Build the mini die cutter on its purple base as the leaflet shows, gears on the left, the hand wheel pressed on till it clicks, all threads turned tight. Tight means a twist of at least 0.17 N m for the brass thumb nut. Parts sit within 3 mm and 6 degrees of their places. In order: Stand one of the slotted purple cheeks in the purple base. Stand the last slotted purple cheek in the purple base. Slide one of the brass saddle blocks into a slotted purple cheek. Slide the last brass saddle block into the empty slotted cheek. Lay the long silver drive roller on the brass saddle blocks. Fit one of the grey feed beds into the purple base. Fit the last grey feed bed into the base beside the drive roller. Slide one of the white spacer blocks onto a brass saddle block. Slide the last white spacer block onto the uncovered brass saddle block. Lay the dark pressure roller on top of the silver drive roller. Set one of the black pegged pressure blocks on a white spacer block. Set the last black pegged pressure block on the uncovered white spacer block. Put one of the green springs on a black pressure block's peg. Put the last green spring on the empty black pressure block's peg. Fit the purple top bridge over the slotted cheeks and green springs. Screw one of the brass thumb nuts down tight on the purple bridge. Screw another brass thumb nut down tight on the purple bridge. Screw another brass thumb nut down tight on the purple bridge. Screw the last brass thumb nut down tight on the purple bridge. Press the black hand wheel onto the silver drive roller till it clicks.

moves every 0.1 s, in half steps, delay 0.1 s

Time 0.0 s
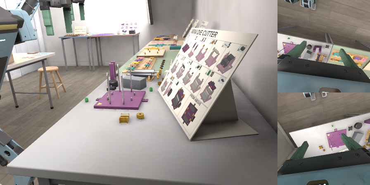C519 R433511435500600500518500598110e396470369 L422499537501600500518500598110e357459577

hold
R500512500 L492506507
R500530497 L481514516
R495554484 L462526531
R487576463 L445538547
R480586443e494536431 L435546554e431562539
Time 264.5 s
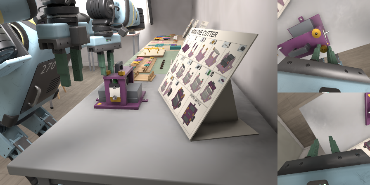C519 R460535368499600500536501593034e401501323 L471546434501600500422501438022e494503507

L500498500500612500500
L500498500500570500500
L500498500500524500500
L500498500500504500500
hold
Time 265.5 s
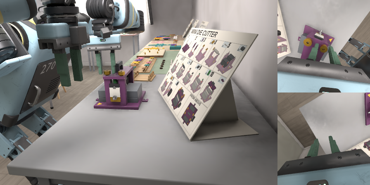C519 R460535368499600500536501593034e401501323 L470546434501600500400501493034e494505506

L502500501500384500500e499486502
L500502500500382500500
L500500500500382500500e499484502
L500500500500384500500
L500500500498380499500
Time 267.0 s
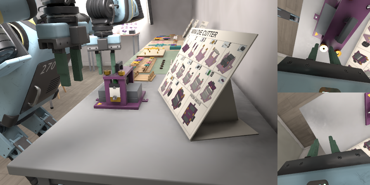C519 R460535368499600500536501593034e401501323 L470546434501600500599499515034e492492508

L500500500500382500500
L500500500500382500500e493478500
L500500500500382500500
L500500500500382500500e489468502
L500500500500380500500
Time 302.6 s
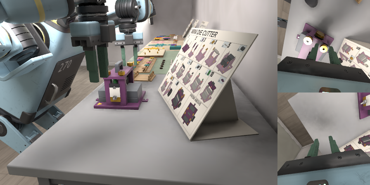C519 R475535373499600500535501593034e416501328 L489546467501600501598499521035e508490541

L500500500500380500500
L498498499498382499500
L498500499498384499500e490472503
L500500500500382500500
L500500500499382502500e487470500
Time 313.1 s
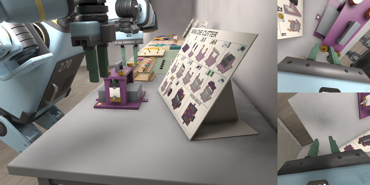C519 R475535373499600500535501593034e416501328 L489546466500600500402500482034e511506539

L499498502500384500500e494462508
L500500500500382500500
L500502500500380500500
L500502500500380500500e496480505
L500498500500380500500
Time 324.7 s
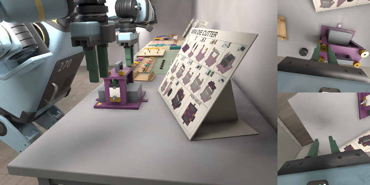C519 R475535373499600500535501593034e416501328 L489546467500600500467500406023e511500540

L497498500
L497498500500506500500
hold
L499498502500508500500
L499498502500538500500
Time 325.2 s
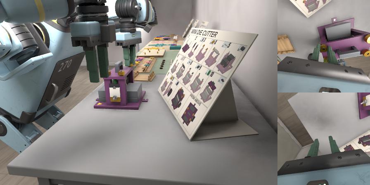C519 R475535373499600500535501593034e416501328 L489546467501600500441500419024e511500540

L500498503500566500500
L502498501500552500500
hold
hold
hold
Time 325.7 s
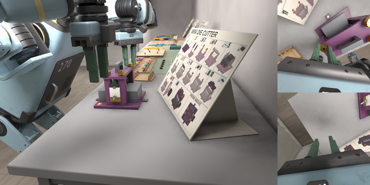C519 R475535373499600500535501593034e416501328 L489546467500600500417500444023e511502540

L502500501500536500500
L502500501500568500500
L502500501501550498500e502504501
L502500501501520498500
hold
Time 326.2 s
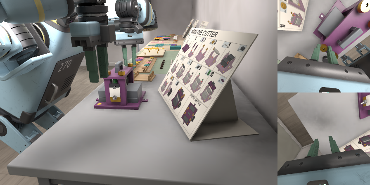C519 R474535373499600500535501593034e416501328 L489545467500600499404500471023e511504540

hold
L502500501500538500500
L502500501500570500500
L502500501500554500500
hold
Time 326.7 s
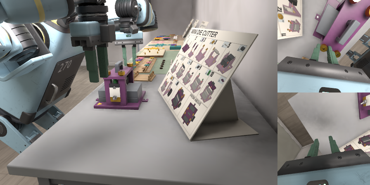C519 R474535373500600500535501593034e416501328 L489545467500600500400500498025e511505539

hold
hold
L503500500500482500510e499492502
L503500500500462500500
L502500501500432500500
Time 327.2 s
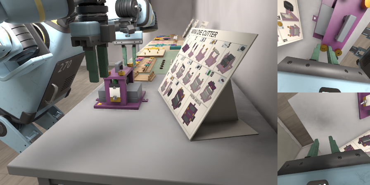C519 R474535373499600500535501593034e416501328 L489545467500600500400500502026e511505539

L499502502500406500500e498482503
L498500499500394500500
L500498500500392500500
L500500500500392500500e497482500
L500500500500392500500
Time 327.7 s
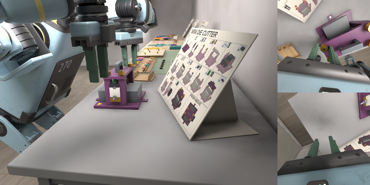C519 R474535373499600500535501593034e416501328 L489545467500600500430500428034e511501540

L500500500500394500500
L500500500500400500500e496478505
L500500500500436500500
L500500500500476500500
hold
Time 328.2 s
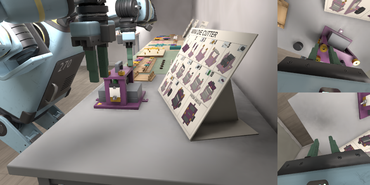C519 R475535373499600500535501593034e416501328 L489545467501600500510500400034e510496541

hold
L500500500500518500478
L500500500500538500500
L500500500500556500500
L499500502500564500500
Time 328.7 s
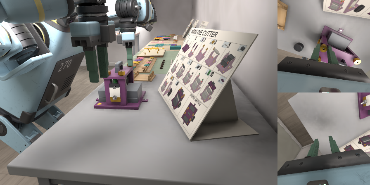C519 R475535373499600500535501593034e416501328 L490546467501600500498500400025e510497541

L499500502500544500500
hold
hold
hold
L502500501500536500500
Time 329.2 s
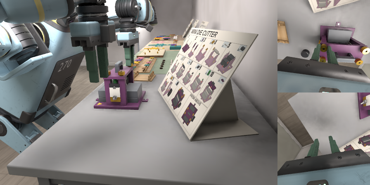C519 R475535373499600500535501593034e416501328 L489546467500600500468500405023e511500540

L502500501500566500500e501502498
L499500502501554498500
hold
hold
hold
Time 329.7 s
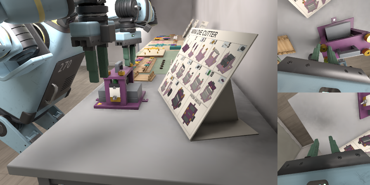C519 R475535373499600500535500593034e416501328 L489546467501600499439500421024e511500540

R501506508498500499520 L500500503502502501510
R504512518500498497540 L500496503
R509508539498496493500 L500480500500500500500
R513502560497496490500 L500462503
R516502576497496488500 L502450517500498500500
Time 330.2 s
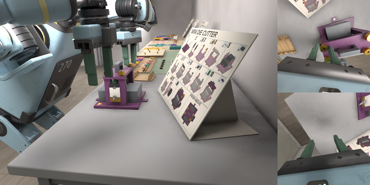C519 R476536377502600499534501594072e418501329 L489544467501600500439500421034e511499540

R517504578495496486500 L507448538500496500500
R513510560497496490500e545476516 L515466574500492500500
R509516539499496494500 L521486605500488500500
R504512518 L524498625500486500500
L523500629502486501500e454520633
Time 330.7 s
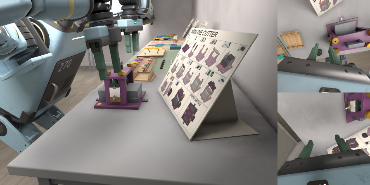C519 R479538394511599496531501595074e430495332 L492534482501600499443500418034e508496555

L525500628502486501500e441520630
L524500622502486501500e433520617
R500500500 L518500593500490500500e442516584
L510500560501494498500e461510553
L505502526e482502521
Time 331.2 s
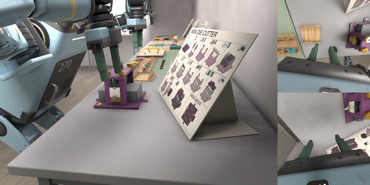C519 R479539394512599496531500595074e431495332 L498534513500600499453499411034e493501587

L502500507502498501500
hold
L500500500
hold
hold
hold
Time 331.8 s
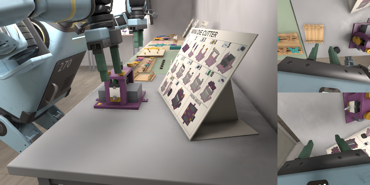C519 R479539394512599496531500595074e431495332 L499534517500600500455500411034e490502590

R498500499
hold
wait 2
B498501500
B494506500
B488513500
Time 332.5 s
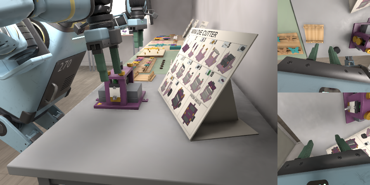C519 R479539394511599496531500595074e430495333 L498534517500600500455500411034e490502590

B482520500
B476526499
B472530499
B469532499
B468534500
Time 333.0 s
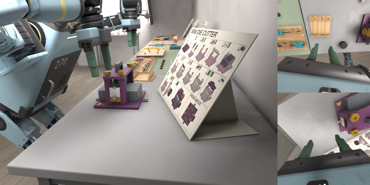C519 R469539409512599496531500595074e422495345 L489534531500600500455500411034e482502603

B467535500
B469533499
R500500500 B471531499
B475527499
B480522500
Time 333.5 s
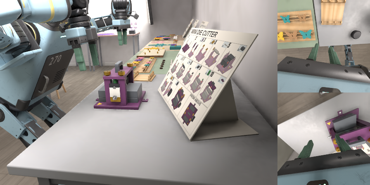C519 R455539429512599496531500595074e408495366 L475534552500600500455500411034e469502623

B485516500
B491509500
hold
R502502497
hold
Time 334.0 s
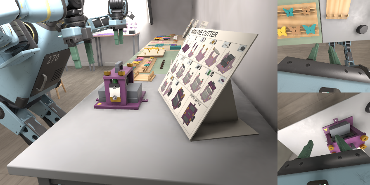C519 R451539436512599496531500595074e402495374 L471534558500600500454500411034e463502631

hold
hold
hold
hold
R500500517500498497500
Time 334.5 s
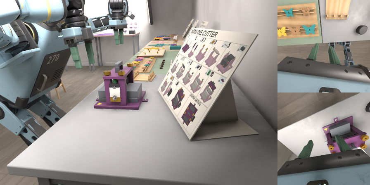C519 R451539436512599496531500595074e402495374 L471534558500600500454500411034e463502631

R499500542498498493500
R510498574497496488500
R522498601496494482500
R529498619494492481500e613446579
R530502627495492479500e615444600
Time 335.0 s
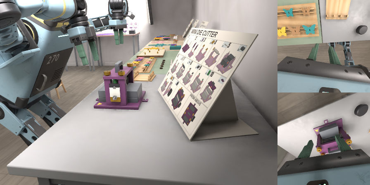C519 R454539453522597493527500596074e416489381 L471534558500600500454500411034e463502631

R529514629495492476500e611454615
R529532629497490478500e607476627
R529556626497490478500e602500638
R527576617497492480500e589520641
R523588599498494483500e572536628
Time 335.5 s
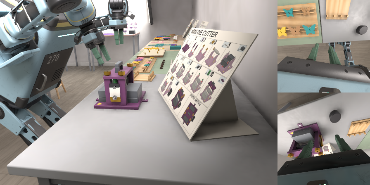C519 R461548487541591491520501598074e445480413 L471534558500600500454500411034e463502631

R518586576500496487500e551548603
R509572544502496491500e531542563
R505550516501498496500
R503526502
hold
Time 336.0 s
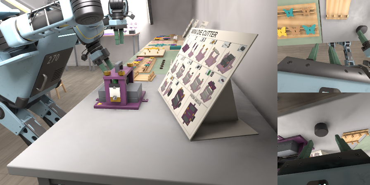C519 R464565501549587492517500599074e458490436 L471534558500600500454500411034e463502631

hold
hold
hold
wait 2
R502510494
R502522491498500499500
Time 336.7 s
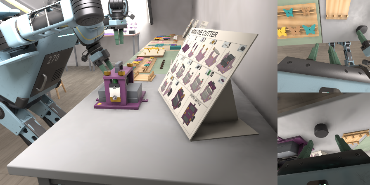C519 R464566501549587492517500599074e458491436 L471534558500600500454500411034e463502631

R500534493
R500538497
R500536500
R500526500
R498516499
